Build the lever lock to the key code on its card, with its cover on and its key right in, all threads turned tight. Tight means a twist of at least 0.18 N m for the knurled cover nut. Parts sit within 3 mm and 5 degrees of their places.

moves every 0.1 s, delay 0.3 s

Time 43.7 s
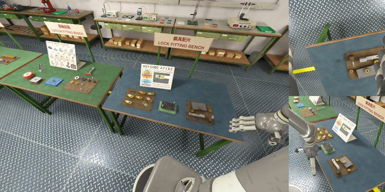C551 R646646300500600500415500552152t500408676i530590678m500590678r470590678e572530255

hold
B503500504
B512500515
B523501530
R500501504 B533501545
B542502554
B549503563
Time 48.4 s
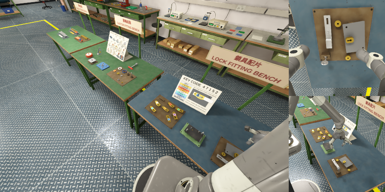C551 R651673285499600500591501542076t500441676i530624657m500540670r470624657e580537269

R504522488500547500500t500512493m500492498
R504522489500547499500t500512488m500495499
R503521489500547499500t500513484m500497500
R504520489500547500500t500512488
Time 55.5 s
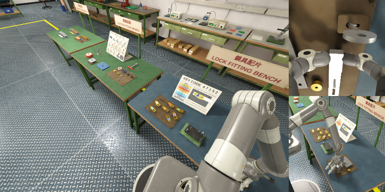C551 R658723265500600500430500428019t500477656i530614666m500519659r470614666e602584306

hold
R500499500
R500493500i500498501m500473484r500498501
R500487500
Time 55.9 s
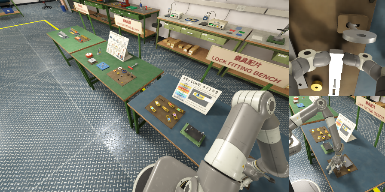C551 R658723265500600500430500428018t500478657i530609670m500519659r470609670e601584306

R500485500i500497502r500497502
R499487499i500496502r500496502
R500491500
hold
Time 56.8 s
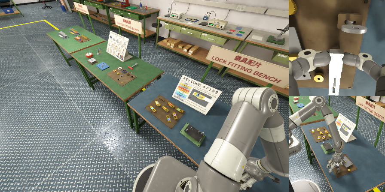C551 R658716265500600500430500428018t500478657i530601674m500519659r470601674e599579305

R488477516
R480475526500500501500
R474483534i500498501r500498501
R472493537
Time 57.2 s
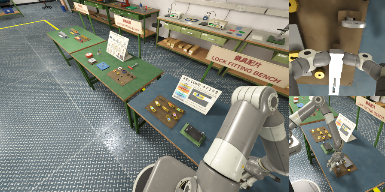C551 R656711267500600500430500429018t500478657i530597676m500519659r470597676e593574306

R472498539501500501500
R471500539501499502500
R471500539
R471500540501500501500
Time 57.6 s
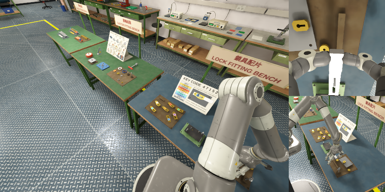C551 R645705282500600500430500429018t500478657i530596676m500519659r470596676e576569311

R471500539501500501500
R471500538
R472502537501499501500
R475505533e475507506
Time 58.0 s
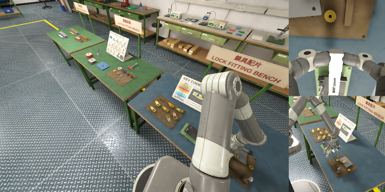C551 R633705300498600501430500428018t500478657i530595676m500519659r470595676e561569315

R483510523501500501500
R492513511501500501500
R498509503
hold
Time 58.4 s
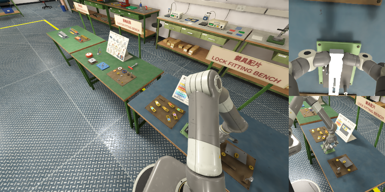C551 R621707315497600502431499428018t500478657i530595676m500519659r470595676e550572318

R500499500
hold
hold
R500500500500500501500
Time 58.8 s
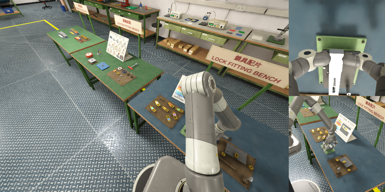C551 R620710317497600502431499428018t500478657i530595676m500519659r470595676e550573319

R500500500
R500501500
R500502499
R500502499
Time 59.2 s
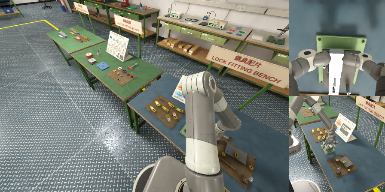C551 R620711317496600502431499428018t500478657i530595676m500519659r470595676e551573319

R500502500
hold
hold
hold
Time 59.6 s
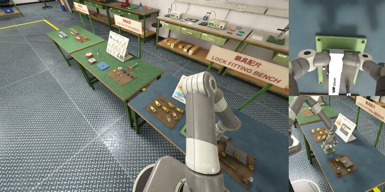C551 R620712317496600502431499428018t500478657i530595676m500519659r470595676e551574319

R500503500495501504500
R501506500492501507500
R501506501494500506500
R501504500
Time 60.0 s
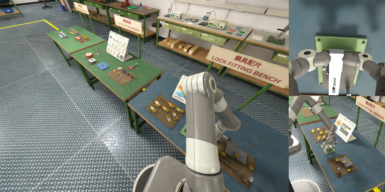C551 R620712317494600499430495428018t500478657i530595676m500519659r470595676e552576320

R501502500500499500500
R501501501501498499500
R501502501502498499500
R500503500503500498500
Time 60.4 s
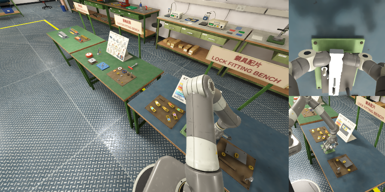C551 R620715317489599494431488428018t500478657i530595676m500519659r470595676e554580322

R499504499505501496500
R499505499506501494500
R500504498
R500502498m500473482
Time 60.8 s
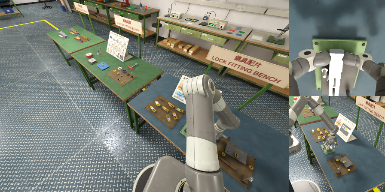C551 R620716317493600498431494427018t500478657i530595676m500519659r470595676e554579321

R501501499
hold
hold
Rt500512494m500479487
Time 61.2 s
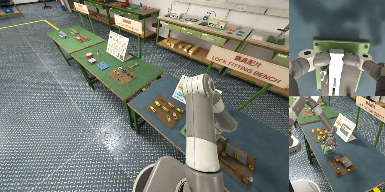C551 R620718317496600501431498428018t500478657i530595676m500519659r470595676e553578321

R501499499t500504498m500492496
Rt500499500m500500501
Rt500498500m500502500
Rt500497500m500503500
R501497500t500496500m500503499
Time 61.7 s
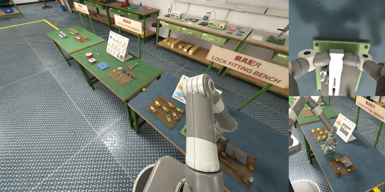C551 R620718317496600501431498428020t500476657i530595676m500520660r470595676e553578321

R500490500500499500500m500503499
R498481501500496500500t500498500i500508496r500508496
R493470504500487500500i500517490m500502500r500517490
R489465508500475500500i500521487r500521487
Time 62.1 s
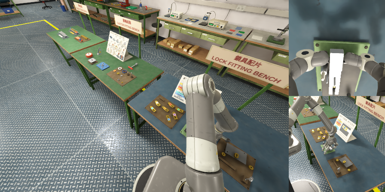C551 R620716317496600501431498427027t500473657i530595676m500523660r470595676e553577320

R486476511500464500500i500519487r500519487
R483491514499457500500i500513490r500513490
R482499515499454500500i500508493r500508493
R482501515500454500500
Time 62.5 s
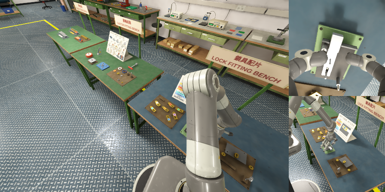C551 R616703320496600500462499408030t500472657i530616664m500525660r470616664e548565313

R482500513501454500500i500503498r500503498
R482500513501454500500
R482500514500454500500
R482500514500454500500
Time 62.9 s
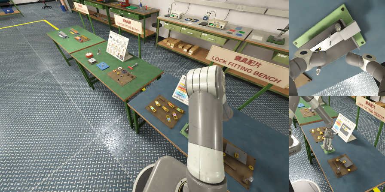C551 R608703327498600498532498405030t500472657i530624657m500525660r470624657e548559309

R482500513500454500500
R483499513501455500500
R483499514501455501500
R482500514500454501500
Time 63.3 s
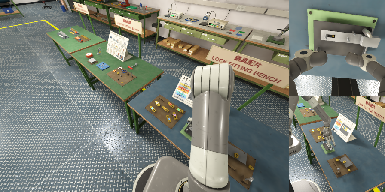C551 R600703333500600497587498450030t500472657i530625657m500525660r470625657e549555305

R482500514500454500500
R482500514501455500500
R482500513500455501500
R483500513500455501500
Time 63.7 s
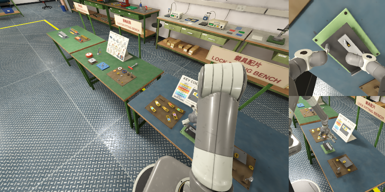C551 R592703339502600498598499520030t500472657i530625657m500525660r470625657e552552302

R483500513500455501500
R482500513500454501500
R483500513500454500500
R483500513500454500500e505501500
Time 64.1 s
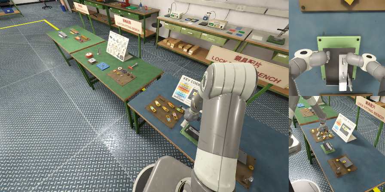C551 R584703345502600499561499579030t500472657i530625657m500525660r470625657e555551300

R482500514500454501500e506502501
R482500514500455501500
R483500514500455501500
R483500514500454501500
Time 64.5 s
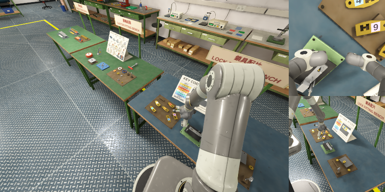C551 R576703352501600500493500600030t500472657i530625657m500525660r470625657e558551300

R483500513500454500500
R482500513500454500500
R482500513500455500500
R483500514500455500500
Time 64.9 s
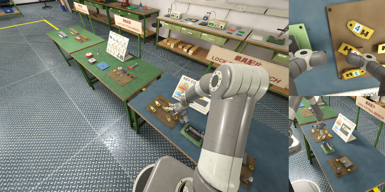C551 R568703358501600501429500570030t500472657i530625657m500525660r470625657e562553301

R484504514499456500500
R484512512499459500500
R487525509500469501500
R492536506500481501500
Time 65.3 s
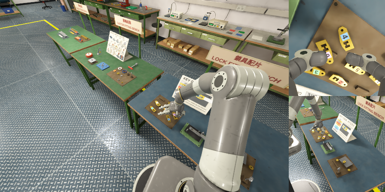C551 R561704364501600500400501508030t500472657i530624657m500525660r470624657e566556304

R497534503501491500500
R498524501501497500500
R499511500
R501503500
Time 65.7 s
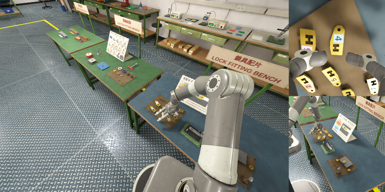C551 R557717367500600499403500474030t500472657i530624657m500525660r470624657e568567311

hold
R500500499500500500500
hold
hold
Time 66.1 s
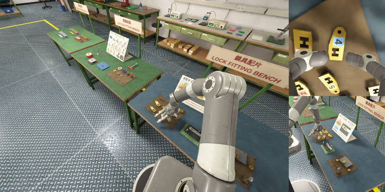C551 R557720367500600500404500473030t500472657i530624657m500525660r470624657e568569313

R492500495500502500500
R484502490500503500500
R485509491
R491515494500501500500
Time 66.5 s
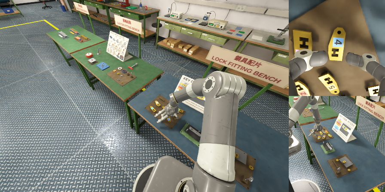C551 R555720366500600500403500475030t500472657i530624657m500525660r470624657e567568313

R497514498
R499508499
R496502500
R493500501t500500501
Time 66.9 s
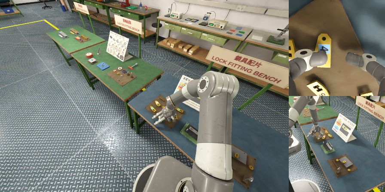C551 R551725363500600500403500477030t500472657i530624657m500525660r470624657e563571315

R491501502
R491500502e489500502
R490500501e489500502
R491500501e494501501
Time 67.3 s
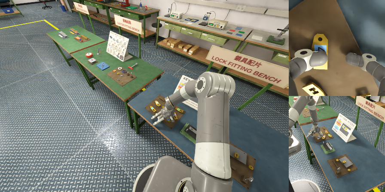C551 R548726364500600500403500477030t500472657i530624657m500525660r470624657e562571316

R495498500e498499499
R500495500
R505490503
R509488506
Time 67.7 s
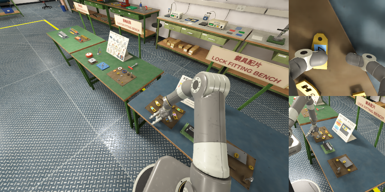C551 R545725364500600500403500476030t500472658i530624657m500525660r470624657e558571316

R512496508
R513506508
R509507505
hold
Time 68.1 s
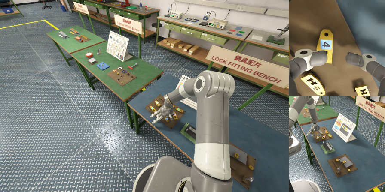C551 R548722367500600500403500476030t500472658i530624657m500525660r470624657e561569315

hold
hold
R503502500500501500500
R505505499500502500500
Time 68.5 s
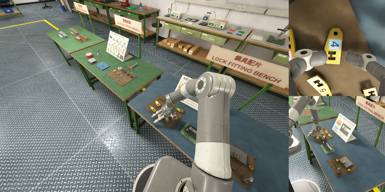C551 R550724368500600500403500476030t500472658i530624657m500525660r470624657e563571316

R504506499
R502506500
R501504501
R500502500
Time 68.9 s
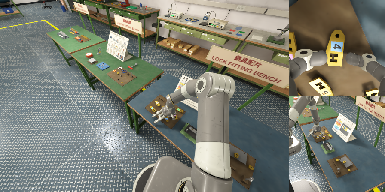C551 R552725368500600500402500478030t500472658i530624657m500525660r470624657e563572317

hold
Rt500505500m500496501
hold
Rm500495500
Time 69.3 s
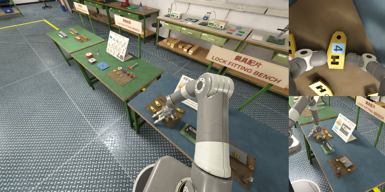C551 R552726368500600500402500478030t500472658i530624657m500525660r470624657e563573317

Rt500499500m500499500
R500501500t500501498i500499501m500495497r500499501
Ri500497503r500497503
R500498500t500503499i500496503m500495498r500496503
R500492500i500496503r500496503
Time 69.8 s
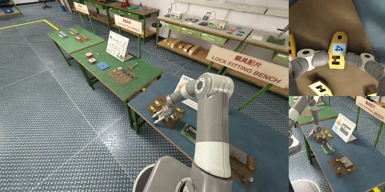C551 R552726368500600500402500478025t500475658i530624657m500522660r470624657e564573317

R500487500i500497502r500497502
R500484500t500504498i500494505m500494498r500494505
R500487500t500505498i500493505m500493498r500493505
Ri500492505m500492497r500492505
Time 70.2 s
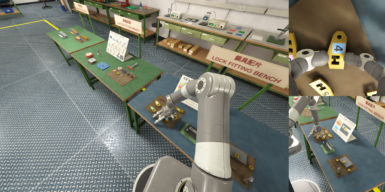C551 R552723368500600500402500478024t500475658i530619661m500522660r470619661e564571316

Rt500506497i500495503m500491496r500495503
Rt500507497i500495503m500490495r500495503
Ri500496503m500489495r500496503
R501494499500501500500i500495503r500495503
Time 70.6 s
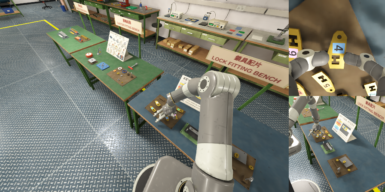C551 R552720368500600500402500478023t500475658i530611667m500521660r470611667e564569314

R503485498500503500500t500508496i500496503m500488494r500496503
R510476493500512500500t500509496i500496503m500487494r500496503
R520469486500526500500i500496502m500486493r500496502
R528474481500538500500t500510495i500496502m500485493r500496502
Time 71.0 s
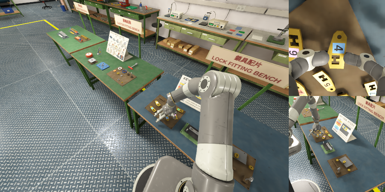C551 R552717367500600500402500480023t500475658i530606670m500521660r470606670e564566312

R532487478499544501500i500496502m500484492r500496502
R533497477499546501500i500496502r500496502
R534500478499547500500
R534499477499547500500t500511494i500496502m500483491r500496502
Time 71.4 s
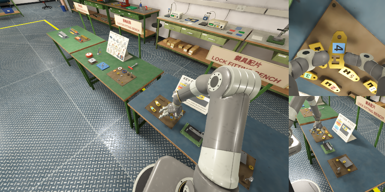C551 R563707360499600500406499533023t500475658i530602673m500521660r470602673e566556304

R534499477500547501500
R534499477500547501500i500496502r500496502
R535499477499547500500
R534499477500546500500e502496495
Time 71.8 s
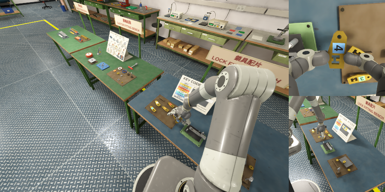C551 R578707349498600501452499588023t500475658i530598675m500521660r470598675e568553300

R533499477500546500500e503496495
R533500477500545500500e504498496
R532501478500543500500e505500498
R525506483500534500500e507503501
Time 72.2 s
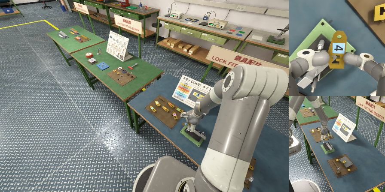C551 R594707339499600502523499597023t500475658i530595676m500521660r470595676e570551297

R515513490500520500500e509508506
R507514495500509499500e507508507
Re503504503
hold
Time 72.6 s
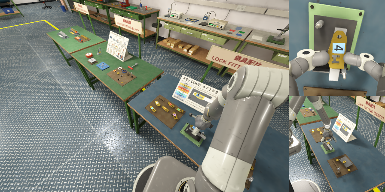C551 R604710332499600503568499573023t500475658i530595676m500521660r470595676e573553298

hold
hold
R501500501500500501500
R500500500
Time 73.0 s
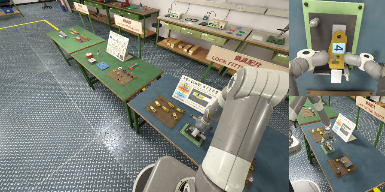C551 R605711331500600503570498571023t500475658i530595676m500521660r470595676e574553298

R500502500
R500503500
R500503500
R500503500
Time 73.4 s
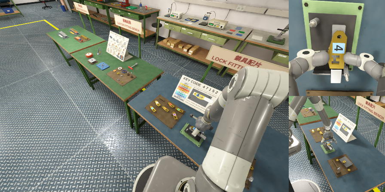C551 R605712331499600503570499571023t500475658i530595676m500521660r470595676e575554298

hold
hold
hold
R500504500
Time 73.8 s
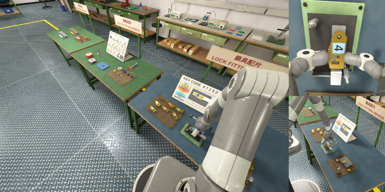C551 R605713331499600503570499571023t500475658i530595676m500521660r470595676e576555299

R500509500
R500511500
R500510500500500501500
R500506500
R501502500500500500500
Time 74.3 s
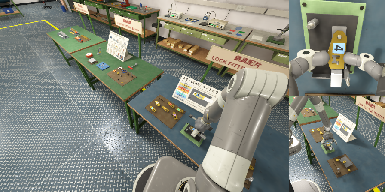C551 R605716331499600502570499571023t500475658i530595676m500521660r470595676e577557300

hold
hold
R500500500t500509495m500487494
Rt500503499m500495499
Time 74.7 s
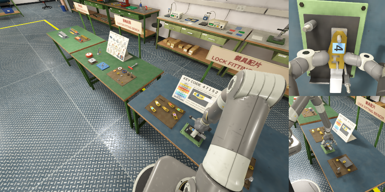C551 R605718331498600502570499572023t500475658i530595676m500521660r470595676e578558301

Rt500499500m500501500
R500498500
R498490501t500498500m500502500
R495481504i500502499m500502500r500502499e483488495
R483474512t500499500i500514492m500502500r500514492
